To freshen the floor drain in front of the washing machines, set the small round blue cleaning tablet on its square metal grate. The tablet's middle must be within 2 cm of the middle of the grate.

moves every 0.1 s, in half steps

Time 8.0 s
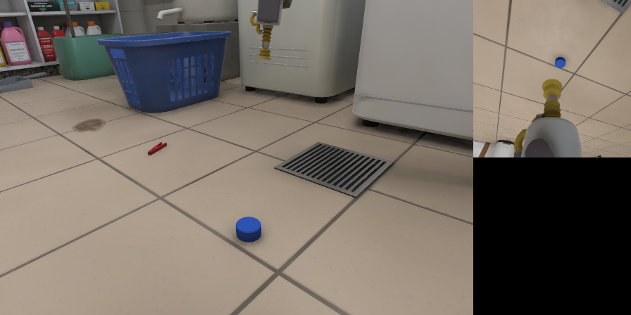C525 R510518381487599490599511487040e535460375

hold
R500504500
R500516500e500516500
R500532500e500532500
R500548500e500546502
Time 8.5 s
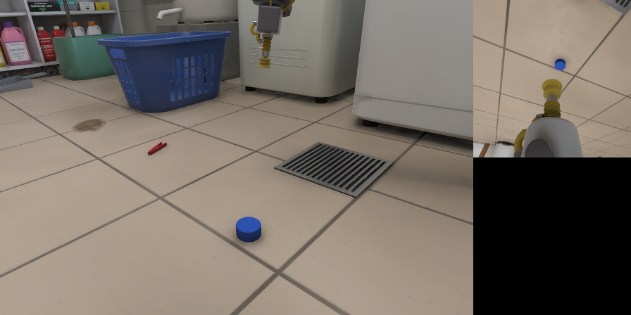C525 R510523381487599490599511487040e535463375

R500548500e500548500
R500546500e500546500
R500544500e500544500
R500542500e500542500
R500542500e500542500
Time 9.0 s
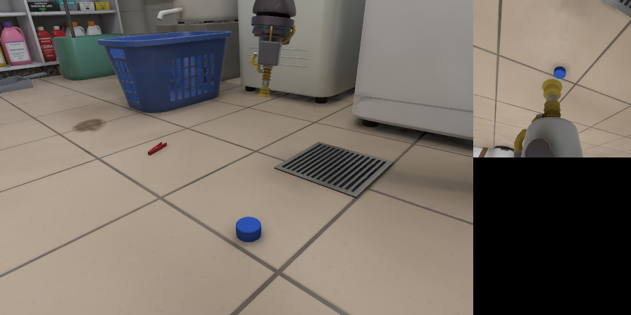C525 R510535381487599490599511487040e535476375

R500540500e500540500
R500540500e500540500
R500538500e500538500
R500532500e502534502
R500516500e500518500
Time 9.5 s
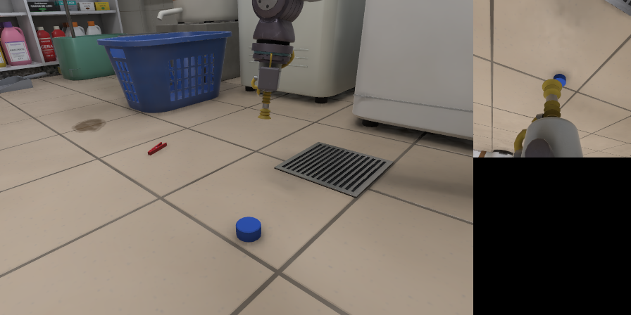C525 R510545381487599490599511487040e535486375

hold
hold
hold
hold
hold
R495510482502500498500
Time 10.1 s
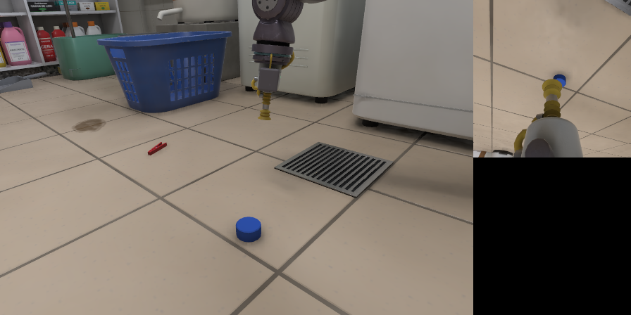C525 R510544381487599490599511487040e535486374

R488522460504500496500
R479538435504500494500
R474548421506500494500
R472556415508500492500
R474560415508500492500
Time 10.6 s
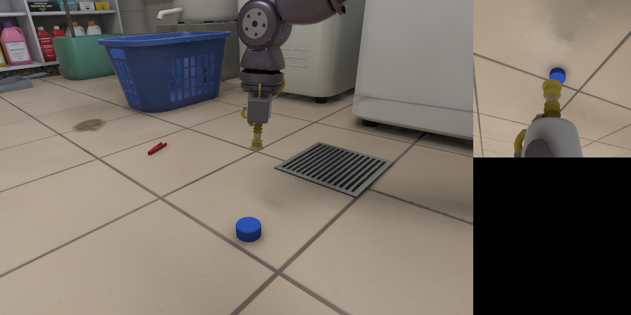C525 R505554365493600495599506488040e528495358

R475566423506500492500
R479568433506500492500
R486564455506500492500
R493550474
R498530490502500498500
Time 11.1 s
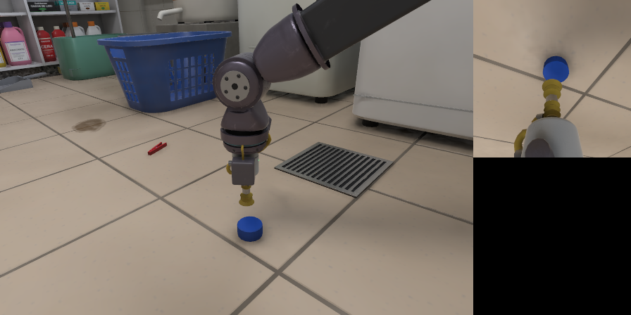C525 R500570350500600500599500488040e520509344

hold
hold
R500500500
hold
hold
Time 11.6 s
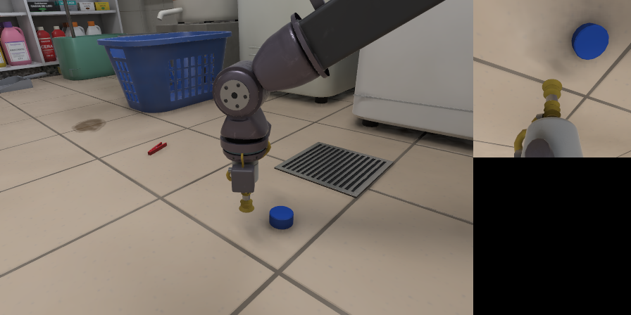C525 R500572350500600500599500488040e520510343

hold
R514494505
R531490513
R547488518
R553490520
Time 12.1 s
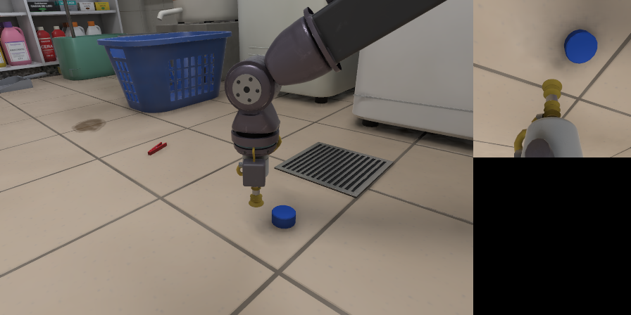C525 R505570352500600500599500488040e525509345

R549496518
R537506514
R520508507
hold
hold
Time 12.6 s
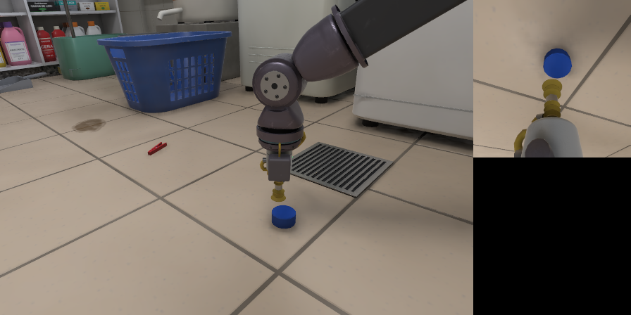C525 R513571355500600500599500488040e533509347

hold
R508514506500500500460
R515528511
R514536509
R508534506
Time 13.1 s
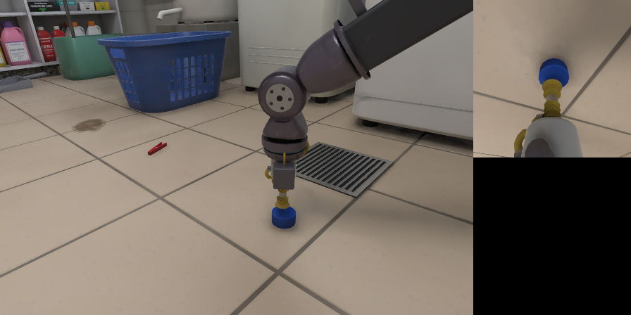C525 R515576356500600500599500488000e535513349

R504530502
R500520502
R500510500
hold
hold
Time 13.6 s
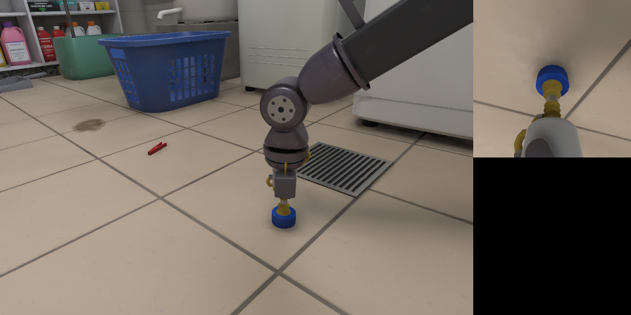C525 R516579357500600500599500488000e535516349

R500496500
R500484502
R502468506
R504458508
R509460512
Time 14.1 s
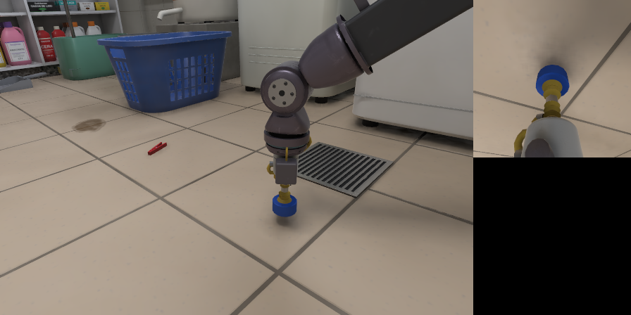C525 R516573358500600500599500488000e536511350

R511470514
R508484510
hold
hold
hold
R513494519
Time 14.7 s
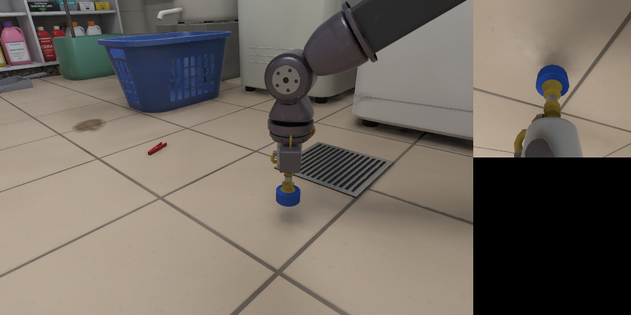C525 R518570359500600500599500488000e537508351

R528490541
R543488562
R553488576
R562490587
R564494591
